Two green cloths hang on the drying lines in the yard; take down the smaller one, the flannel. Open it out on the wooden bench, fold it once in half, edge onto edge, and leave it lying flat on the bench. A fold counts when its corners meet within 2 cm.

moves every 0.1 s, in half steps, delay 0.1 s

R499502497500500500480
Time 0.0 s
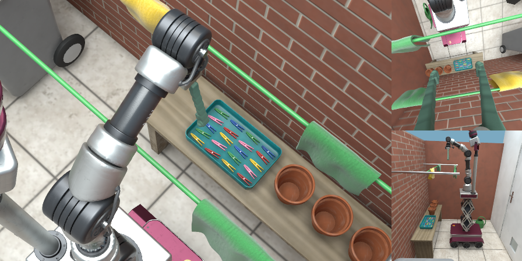C569 R500760366500600500426500567096e452735304

R480506514494502493500
R439514526486504486465
R405516524484504479500
R389518511485502477475
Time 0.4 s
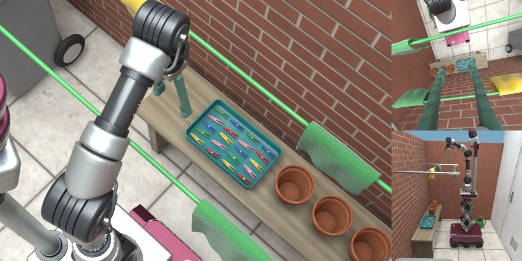C569 R493763372506600492427510568056e450735304

R387518498489502479500
R399526500492502482500
R430522504494500487500
R469510503
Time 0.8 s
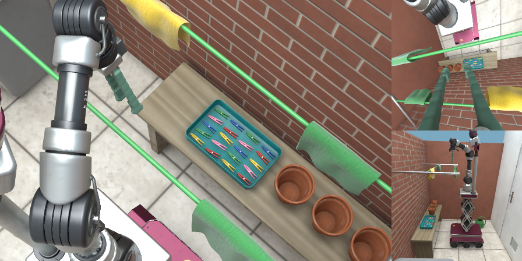C569 R470768372523596484431528567036e446735300

hold
hold
Re527500536
hold
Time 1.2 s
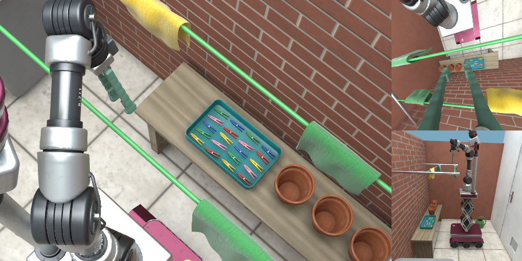C569 R469768372524596484431528567036e445735300

hold
hold
hold
Re517502539
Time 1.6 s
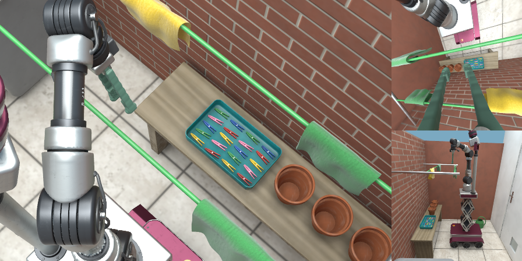C569 R469768373524596484431529567036e447735300

R489502496501500498486
R452516491497500490500
R415528481496500483500
R399534473495498479500
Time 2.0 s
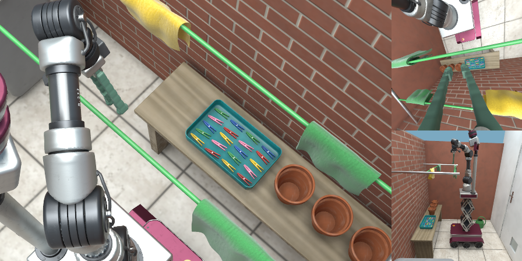C569 R463771372528594483433533567022e449735299

R405536464497496480500
R414538455499496480500
R424536452499498480500
R452522469
